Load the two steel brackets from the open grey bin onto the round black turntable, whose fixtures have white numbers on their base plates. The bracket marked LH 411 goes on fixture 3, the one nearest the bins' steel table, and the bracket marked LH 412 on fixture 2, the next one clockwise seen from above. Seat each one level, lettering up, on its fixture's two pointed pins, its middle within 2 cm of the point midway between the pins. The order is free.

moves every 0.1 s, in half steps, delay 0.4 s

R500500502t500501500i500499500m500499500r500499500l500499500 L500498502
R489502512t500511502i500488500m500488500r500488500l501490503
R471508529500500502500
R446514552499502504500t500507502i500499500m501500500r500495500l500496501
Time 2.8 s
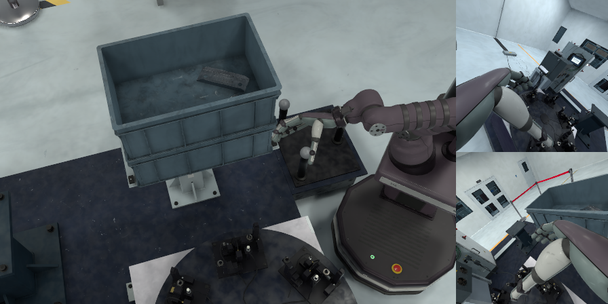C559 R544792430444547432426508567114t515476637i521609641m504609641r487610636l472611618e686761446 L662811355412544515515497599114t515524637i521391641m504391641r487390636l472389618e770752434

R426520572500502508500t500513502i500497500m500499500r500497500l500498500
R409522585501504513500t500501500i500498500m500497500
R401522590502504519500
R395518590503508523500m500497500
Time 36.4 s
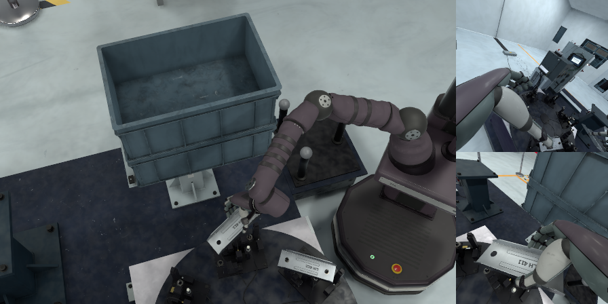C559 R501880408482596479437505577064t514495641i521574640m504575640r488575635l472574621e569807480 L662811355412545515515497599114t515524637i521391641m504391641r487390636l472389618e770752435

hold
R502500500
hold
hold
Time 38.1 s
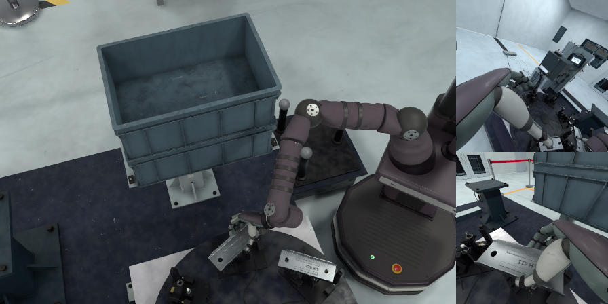C559 R504909403460583460432502573064t515495641i521574640m504575640r488574636l472574621e565824485 L662811355412545515515497599114t515524637i521391641m504391641r487390636l472389618e770752434

R502518500t500530500m501496499r501495499l500499500
R504516501
R504512501498500502500
R504506501
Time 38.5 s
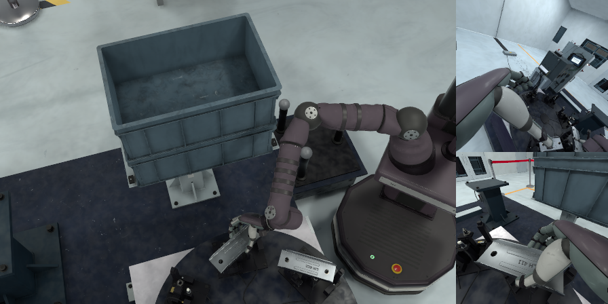C559 R504914404460582460432502573064t515495641i521574640m504575640r488574636l472574621e565828485 L662811355412545515515497599114t515524637i521391641m504391641r487390636l472389618e770752434

hold
R502502500500500500500
hold
hold
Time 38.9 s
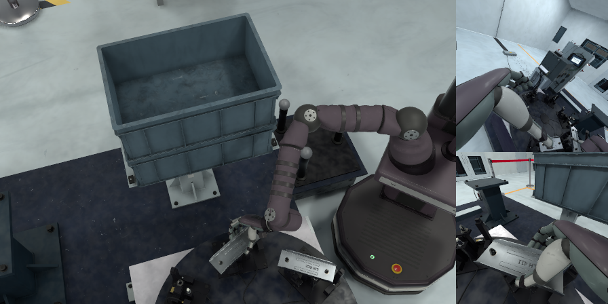C559 R504917404460582460432502573064t515495641i521574640m504575640r488574636l472574621e564830485 L662811355412544515515497599114t515524637i521391641m504391641r487390636l472389618e770752434

R502496500
hold
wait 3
R502496500
hold
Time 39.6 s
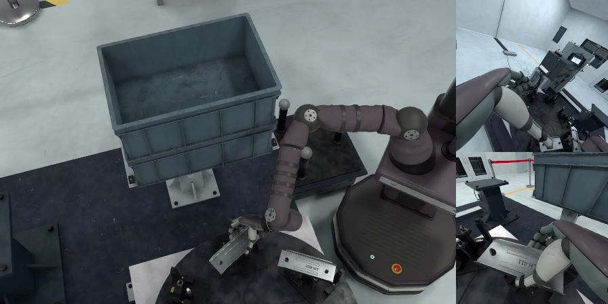C559 R504917404459582460432502573064t515495641i521574640m505575639r488574636l472574621e564830485 L662812355412544515515497599114t515524637i521391641m504391641r487390636l472389618e770752434

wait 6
Rt500517501i499489498m500498500r500498500
Rt500502500i500499500m500499500r500499500l500499500
Rt500498500i500502500m500502500r500502500l500502500
Rt500497501i500504500m500504500r500504500l500505500
Rt500490499i500514499m500512500r501509501l500514500
Rt501486497i500526500m500521501r500520501l500525500
Rt500487497i500521500m500520501r500519501l501520500
Rt500494498m500513500r499516499
Rt500502501l500504500
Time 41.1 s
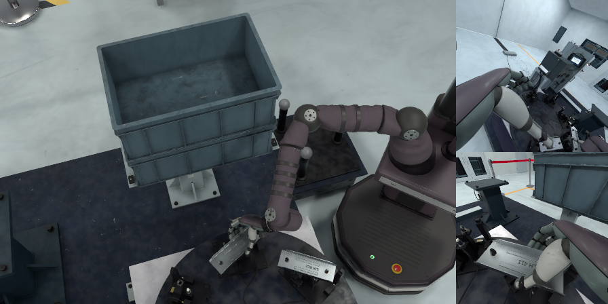C559 R504917403459582459432502573070t514492641i521576641m504577640r488576636l472576621e564830485 L662811355412544515515497599114t515524637i521391641m504391641r487390636l472389618e770752434

Rt500506502l500504499
R502492500t500505501
R502480500
R502458500
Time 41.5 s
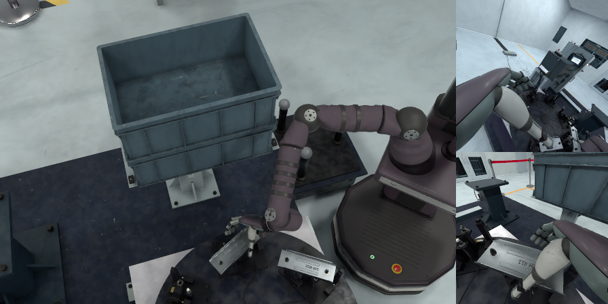C559 R504917403459582459432502573107t515477638i521600641m504599641r488597637l473600621e564830485 L662811355412544515515497599114t515524637i521391641m504391641r487390636l472389618e770752434

R504432503
R509408504
R515392507
R526384512
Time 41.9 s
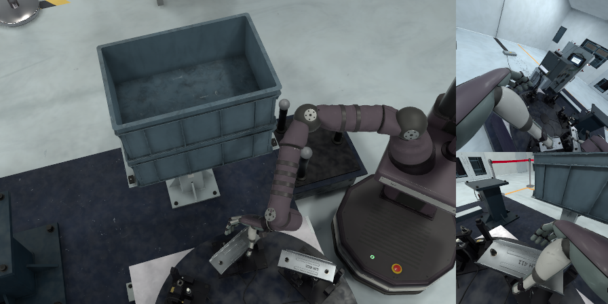C559 R504916403459582459432502573102t515484640i521600641m504600640r488601636l473604620e564829485 L662811355412544515515497599114t515524637i521391641m504391641r487390636l472389618e770752434

R535384518
R542390523e526416534
R548402524
R548418524
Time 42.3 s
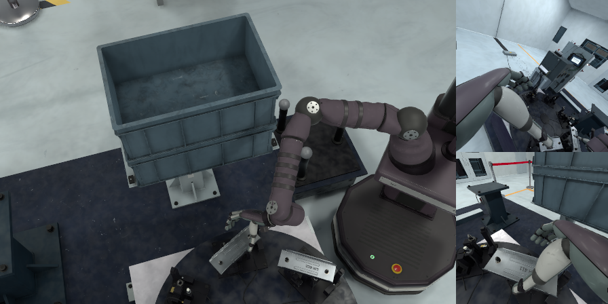C559 R505901404459582459432502573102t515483639i521600641m504600640r488601636l473604620e566818489 L662811355412544515515497599114t515524637i521391641m504391641r487390636l472389618e770752434

R544436522
R533456517
R520474512
hold
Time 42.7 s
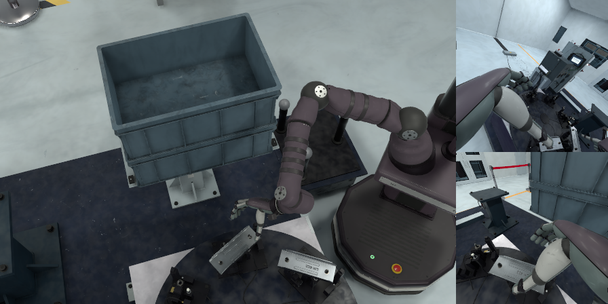C559 R511885407459582459432502573102t515483639i521600641m504600640r488601636l473604620e569808494 L662811355412544515515497599114t515524637i521391641m504391641r487390636l472389618e770752434

hold
R502498500
hold
hold
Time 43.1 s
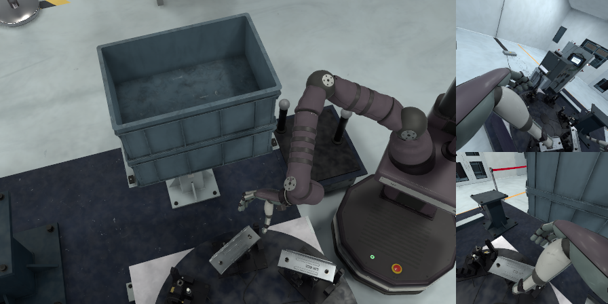C559 R517876410459582459432502573102t515483639i521600641m504600640r488601636l473604620e573800497 L662811355412544515515497599114t515524637i521391641m504391641r487390636l472389618e770752434

hold
hold
hold
hold
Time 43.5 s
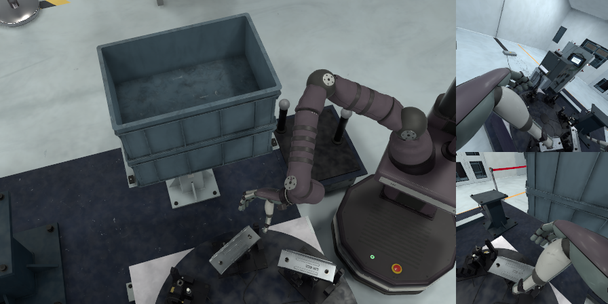C559 R517876410459582459432502573102t515483639i521600641m504600640r488601636l473604620e573800498 L662811355412544515515497599114t515524637i521391641m504391641r487390636l472389618e770752434

hold
hold
hold
hold
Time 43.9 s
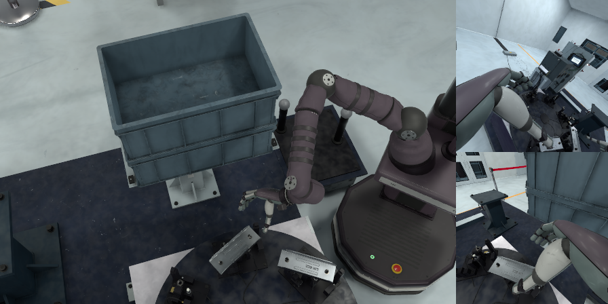C559 R517876410459582459432502573102t515483639i521600641m504600640r488601636l473604620e573800498 L662811355412544515515497599114t515524637i521391641m504391641r487390636l472389618e770752434

done
